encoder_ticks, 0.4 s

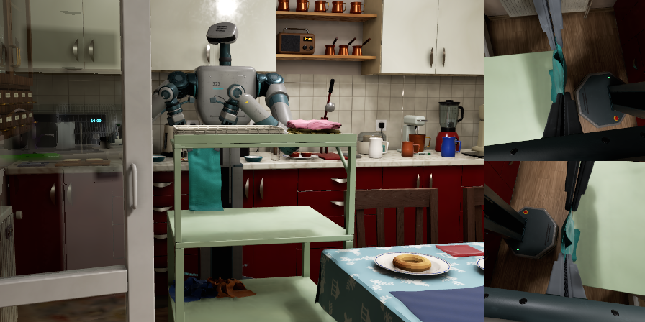R joints 35 42 -21 130 -92 115 -23, 434 -224 1073, -9 35 -93, 100 0 -10, 2. L joints 51 3 -52 117 67 -115 3, 433 -103 1073, -9 -31 -94, -100 0 10, 2. Torso joints 839. Base. Camera 2793 -467 1301, -97 20 -12, 20 98 1
2449,2523,1806,3529,1001,3356,1790,2,2626,2078,1456,3378,2805,737,2081,2,839,0,0,2048

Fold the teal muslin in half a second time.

2472,2608,1702,3534,1081,3262,1827,0,2656,2119,1388,3382,2911,827,2155,0,839,0,0,2048
